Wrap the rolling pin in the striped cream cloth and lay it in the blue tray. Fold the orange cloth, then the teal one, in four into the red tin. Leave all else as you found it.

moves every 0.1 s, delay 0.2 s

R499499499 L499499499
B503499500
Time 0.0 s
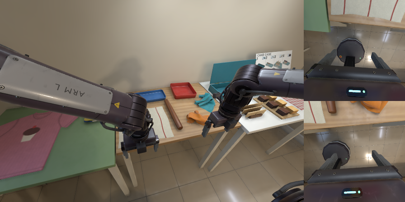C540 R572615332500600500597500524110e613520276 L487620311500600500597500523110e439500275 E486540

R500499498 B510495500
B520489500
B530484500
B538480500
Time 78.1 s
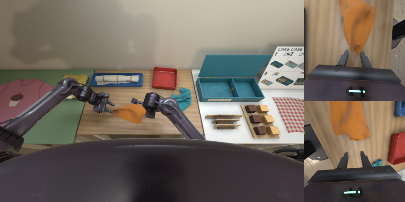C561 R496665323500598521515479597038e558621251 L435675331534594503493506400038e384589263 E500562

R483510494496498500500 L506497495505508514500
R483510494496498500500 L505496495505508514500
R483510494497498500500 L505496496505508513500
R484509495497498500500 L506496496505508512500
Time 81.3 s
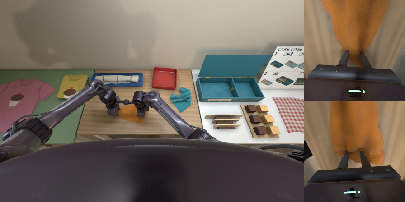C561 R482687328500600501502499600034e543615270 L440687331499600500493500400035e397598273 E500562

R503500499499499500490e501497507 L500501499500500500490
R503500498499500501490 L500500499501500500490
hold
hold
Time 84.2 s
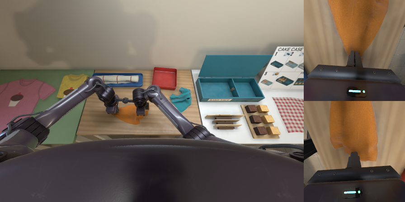C561 R482682327500600500501500600003e542615271 L440682330500600500493500400001e396596273 E500562

hold
hold
hold
hold
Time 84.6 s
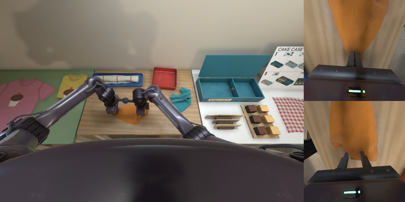C561 R482682327500600500501500600037e542615271 L440682330500600500493500400001e396596273 E500562

hold
R501501498502500501500
R499506494505499500500
R499511492505499500500
R500514495503499500500
R501512499
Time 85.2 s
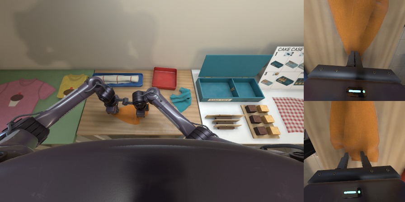C561 R482684326500600505500495600037e546615270 L440682330500600500493500400001e396596273 E500562

R501506500
hold
hold
R502501499500500500490
R503500498500500500490
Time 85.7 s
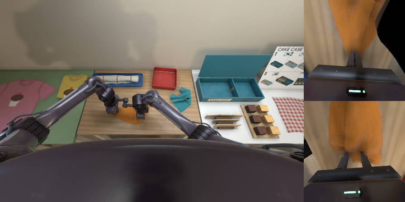C561 R481687326500600506500494600037e547615272 L440682330500600500493500400001e396596273 E500562

R502500498500500500490
hold
R502500499500500500490
R502500499500500500490
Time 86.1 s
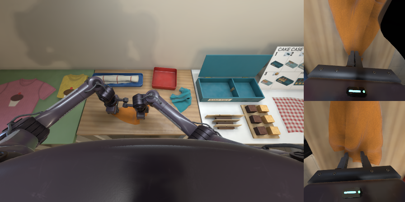C561 R482687326500600506500494600027e547615271 L440682330500600500493500400001e396596273 E500562

R502500499500500500490
R501500499500500500491
R501500499500500500491
R501500499500500500495
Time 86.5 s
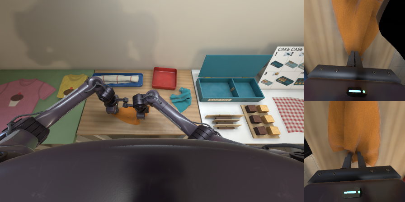C561 R482687326500600506500494600011e547615272 L440682330500600500493500400001e396596273 E500562

hold
hold
hold
hold
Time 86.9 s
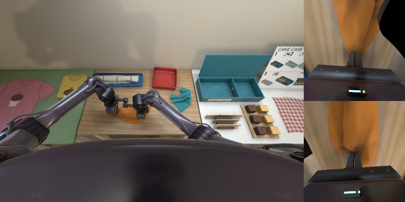C561 R482687326500600506500494600002e547615272 L440682330500600500493500400001e396596273 E500562

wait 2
R500495499
R500489499
R500487499
R500488499
R500492499
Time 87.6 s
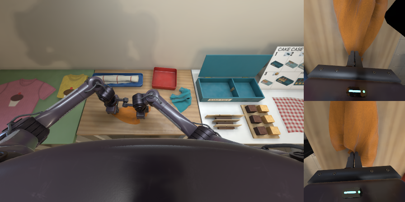C561 R482684326500600506500494600002e546615270 L440682330500600500493500400001e396596273 E500562

hold
hold
hold
Re500501497
Re500504491
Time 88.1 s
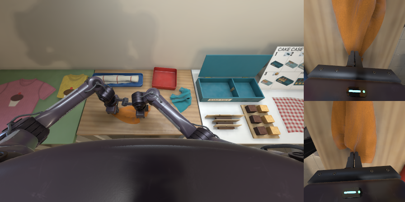C561 R482682326500600506500494600002e546616269 L440682330500600500493500400001e396596273 E500562

Re500504489
Re500504490
Re500504491
R503489499502500502500 L501489499503500500500e493494500
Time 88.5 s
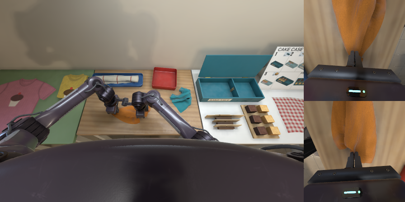C561 R482682326500600506500494600002e545618264 L440682330500600500493500400001e396596273 E500562

R505473498503500504500 L501473498507499500500e482482498
R509461498506500505500 L503460495511498500500e474474494
R511454497511500506500 L504454492515498500500e472474487
R513454498514500506500 L505453492518499500500
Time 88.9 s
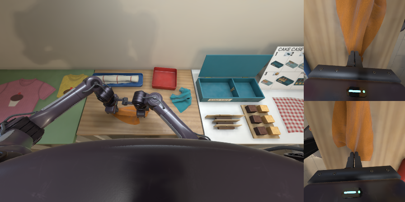C561 R483674325496600509500491600002e547620256 L440674329500600508494507400001e388590271 E500562

R513455498516500507500 L506455493518499499500
R513455498517500507500 L506454495518498499500
R514452498516500506500 L506452495518498500500
R516450497514501505500 L506449494516498501500
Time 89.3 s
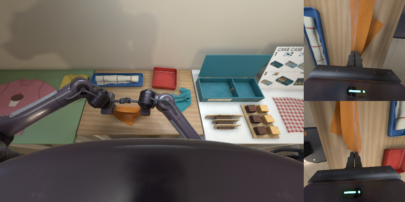C561 R488654325486594531502469595002e560621251 L443654327501594533497533406001e378580263 E500562

R517449496512501504500 L507449493513498500500
R515457497509501502500 L505457495509498500500
R511472498505501501500 L501471497506498501500e504496515
R509481499503501500500 L500481499504499502500e503490519
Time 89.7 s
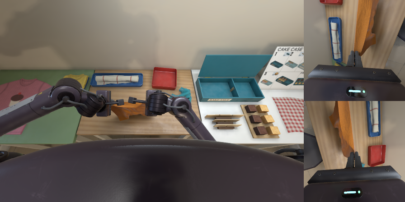C561 R493632324479584549505451587002e566621246 L447632324502585553499553415001e375574262 E500562

R508485500503501500500 L500485500502499502500e500482521
R506491500 L498491500e501485515
hold
R504500499
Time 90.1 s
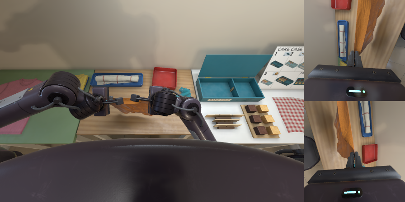C561 R496623323478581554506446584002e565621244 L448623323502582558500558418001e376568269 E500562

hold
R504500500
hold
hold
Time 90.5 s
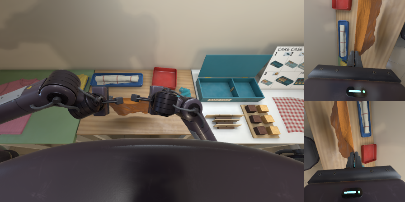C561 R496623323478581554506446584002e564621244 L448623323502582557500557418001e375568269 E500562

hold
hold
hold
hold
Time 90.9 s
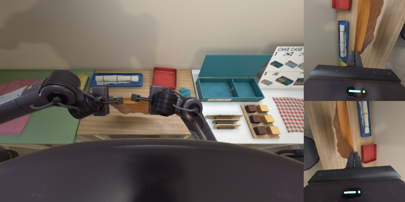C561 R496623323478581554506446584002e564621244 L448623323502582557500557418001e375568269 E500562

hold
hold
hold
hold
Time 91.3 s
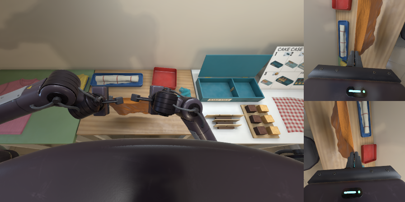C561 R496623323478581554506446584002e564621244 L448623323502582557500557418001e375568269 E500562

hold
hold
hold
hold
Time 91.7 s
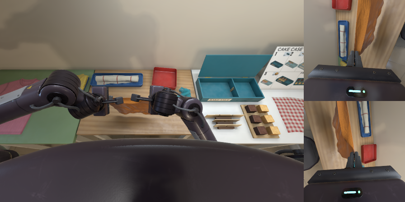C561 R496623323478581554506446584002e564621244 L448623323502582557500557418001e375568269 E500562

hold
hold
hold
R503510510498501497500 L497510511498499502500e502499505
R502519522496501496500 L498519523496499502500e504501509
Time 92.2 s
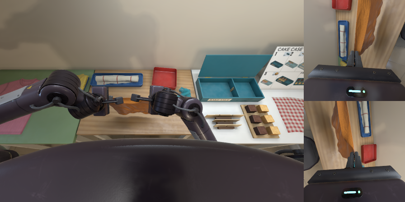C561 R496623323478581554506446584002e564621244 L448623323502582557500557418001e375568269 E500562

R502522534496502494500 L498522535495499501500e508506512
R502522541497503492500 L499522542496499501500
R503519544498503491500 L499519545497500501500
R503517544500503490500 L498516545
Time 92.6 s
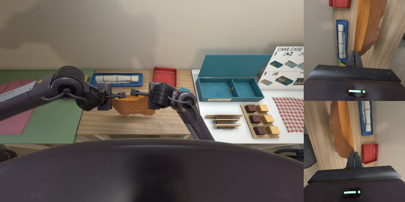C561 R495630334484585550504450586002e560621255 L448631334501585552501552415001e378570274 E500562

R503519542500502491500 L498518543499500501500
R504524539499502493500 L499523540498500501500
R503530535497502496500 L499530536497499501500
R503535532496501498500 L499535532496499501500
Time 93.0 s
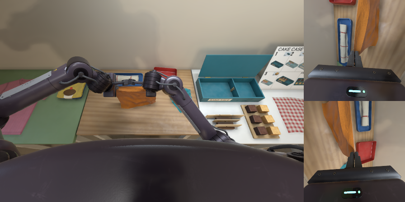C561 R495639353497587549500451587002e560614273 L448639352501587549500549413001e384575280 E500562

R503537529496500499500 L498538529496500501500
R503536527496500500500 L498536527496500501500
R503530522496501500500 L498530522497500501500
R504522516 L498522516498500501500
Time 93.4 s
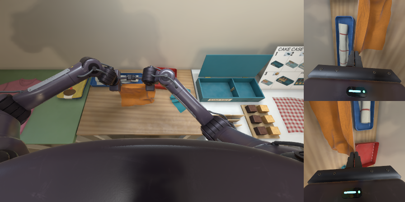C561 R495654366500590544500456590002e559609283 L448654366501590543500543410001e393580286 E500562

R503512508499500500500 L498511508
L498503502
hold
hold
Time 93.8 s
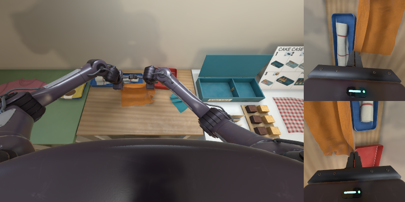C562 R495662372499591541500459591002e557606286 L448662372501591541500541409001e397582288 E500562

hold
R507509492502498498500 L502509489502497500500
R510517483505495496500 L506517478505494499500
R512523476507494496500 L509523469507493498500
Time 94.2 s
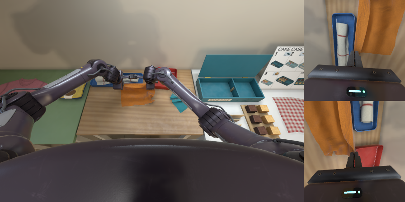C561 R495662372499591542499458591002e559607285 L449662372501591542501542409001e396583287 E500562

R514527473508495496500 L511527465508493497500
R514531473509496497500 L511531465508496498500
R513531476508498499500 L510531468508498500500
R512527480506500500500 L508527474507499501500
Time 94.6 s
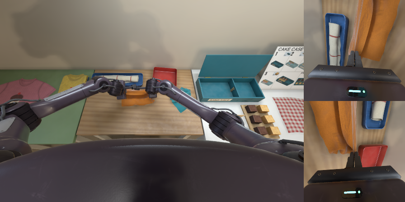C561 R499673362500586551490449585002e573606283 L453673359501586551511551414001e391588279 E500562

R510520486505500500500 L505520480506500501500
R506511492503500499500 L502511489
L500504496
hold
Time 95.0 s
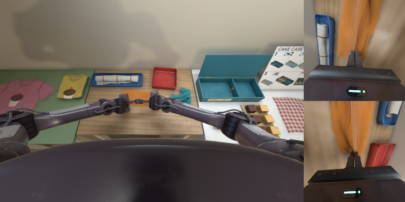C561 R503683354499581558488442581002e577605282 L457683348500581559512558419001e391590276 E500562

hold
hold
R502500500500500500518 L499500500500499500518
hold
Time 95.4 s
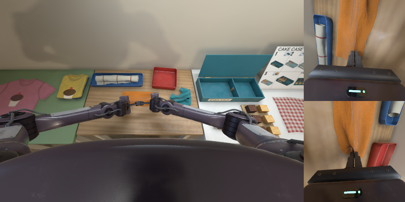C561 R503684354500581559488442580002e577605282 L457684348500581559512558420001e392590276 E500562

L498500499500500501500
R502499499 L499500499
hold
hold
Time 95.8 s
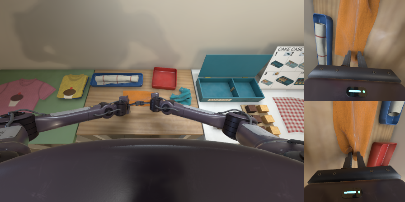C561 R503684354500581559488442581020e578605282 L456684348500581559512558420019e392590276 E500562

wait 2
R500497497 L501497497
R500488491 L501488490
R500480485 L500480485
R501478484 L501478484
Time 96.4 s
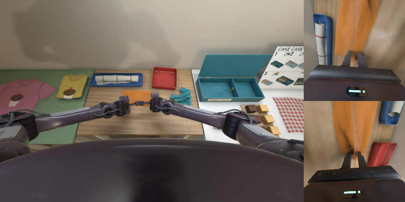C561 R503683353500581558488442581020e579605282 L456683347500581559512558420019e390589275 E500562

R501482486 L501482486
R501491493 L500491493
hold
L500500500
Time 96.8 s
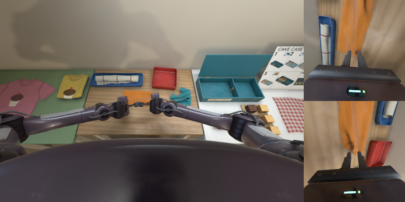C561 R503674348500581559488442580020e583604281 L456675342500581559512558420019e386587273 E500562

L501499499
hold
hold
R500498498
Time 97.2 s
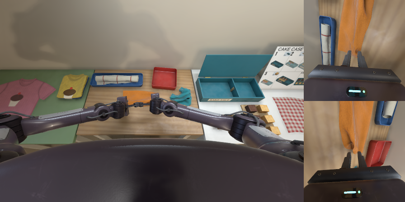C561 R503675347500581558488442581020e583604280 L456675342500581559512558420019e386586272 E500562

L500499499
hold
hold
R501501504494503501523
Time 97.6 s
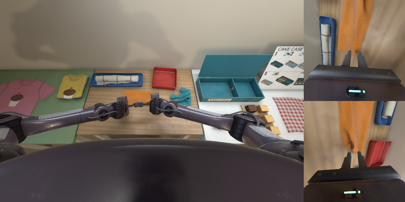C561 R503674347500581559488442580020e583604280 L456674342500581559512558420019e386586272 E500562

R502503509488506502500
R503504510485507503500
R503503511484507503500
R503503511484507503500
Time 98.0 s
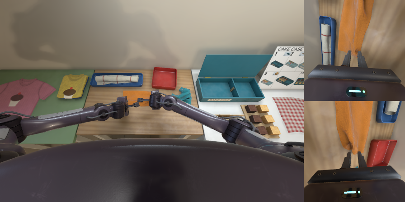C561 R504675351501589546496454589021e575610275 L456674342500581559512558420019e386586272 E500562

R503503510484507503500
R503503510484506502500
R502505510484506502500
R502511509484504502500
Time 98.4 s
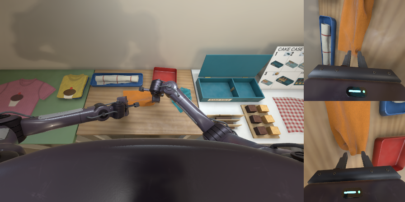C561 R505677356501598522506478597043e557614275 L456674342500581559512558420019e386586272 E500562

R501516507485502501500
R500518504491500500500
R501518501497500500500
R503511499
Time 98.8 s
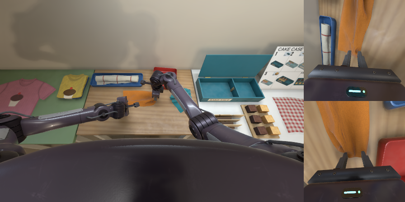C561 R504684359500600501510499600043e546607285 L456674341500581559512558420019e386586272 E500562

R502502498500500500500
R502502498
hold
hold
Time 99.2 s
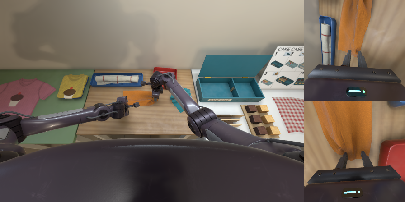C561 R505687360500600500510500599043e546606287 L456674342500581559512558420019e386586272 E500562

R503501498501500500540
R503501498501500500540
R503502498500500499540
R503502498500500499540
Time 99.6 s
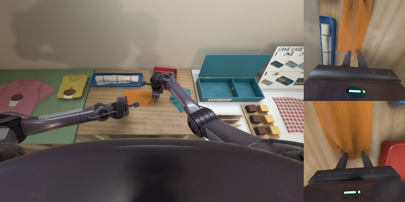C561 R505687359499600500510500600044e546606286 L456674342500581559512558420019e386586272 E500562

R502501498500500500540
R502501498500500500534
hold
hold
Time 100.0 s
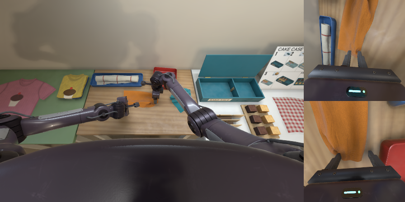C561 R505687360499600499510501599101e546606287 L456674342500581559512558420019e386586272 E500562

hold
R501499498
R500489498504500499500
R500478498506500500500
R501474498506500500500
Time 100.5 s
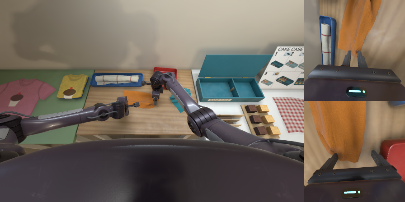C561 R505685359500600501510499599106e547607285 L456674341500581559512558420019e386586272 E500562

R501477499505501500500
R501487500503501500500
R502496499501500500500
R501499499
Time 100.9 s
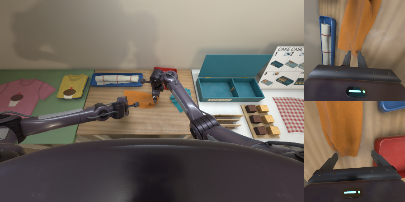C561 R505676359500600508511492599106e548610281 L456674342500581559512558420019e386586272 E500562

hold
R501499499
hold
R498500497500499500460 L500501500497501500518
R492503493499499500460 L498505503491502501500
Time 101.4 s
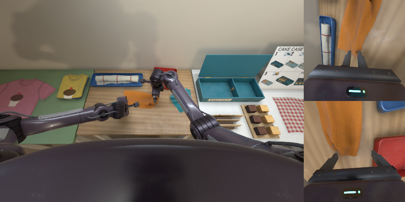C561 R505676359500600509511492599106e549610280 L456674341500581559512558420019e386586272 E500562

R487505491498499500460 L496507505486503502500e510505510
R485505490498498500500 L495507506484504501500
R485504490498498500500 L494507506483504501500
R486505489498498500460 L495507504483504502500
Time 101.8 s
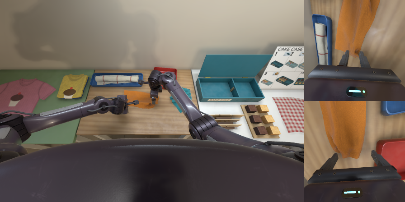C561 R501678357500600507509493599103e546610281 L455677344501589546508546411037e390588275 E500562

R486504489498498500460 L495505504484504502500
R486504489498498500471 L495506504483504502500
R486505489498498500500 L495506504483504502500
R487507489497498500500 L495507504484504501500
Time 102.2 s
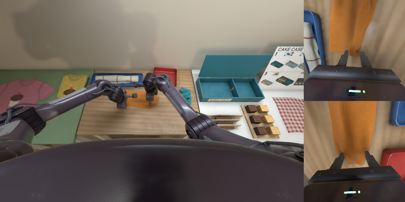C561 R494681352500600503506497600061e543609280 L452680346501598522502522402037e398590284 E500562

R490510491 L496510503488503501500
R495515495 L498515501494501501500
R499513497 L500513499498500501500
R501505499 L501506499
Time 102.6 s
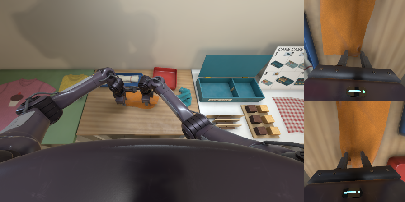C561 R488685348501600500503500600038e540608281 L450685348500600501497501400037e408591291 E500562

hold
L500501499
hold
R502501498500500500490 L500500499500500500490
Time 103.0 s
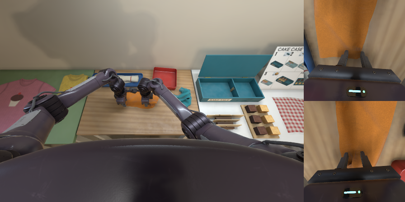C561 R488687349500600500504500600038e540608282 L450687349500600500497500400037e409591292 E500562

R502500498500500500490 L500500499500500500490
R502500498500500500490 L499500499500500500490
L499500499500500500490
R502500498500500500490 L500500498500500500490
R502500499500500500490 L500500498500500501490
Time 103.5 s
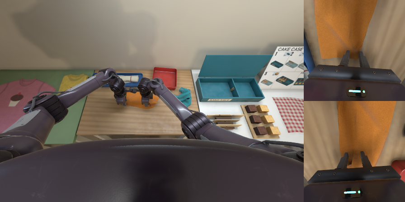C561 R488687349500600500504500600028e540608282 L450687348500600500497500400028e409591292 E500562

R502500499500500500490 L500500499500500501490
R501500499500500500491
R501500499500500500493 L500500499500500500490
R501500498500500500495 L501500498500500500491
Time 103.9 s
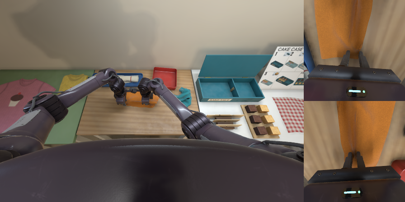C561 R488687349500600500504500600010e540608282 L450687348500600500497500400018e409591292 E500562

L501500498500500500494
L501500499500500500495
R502500499
L500500499
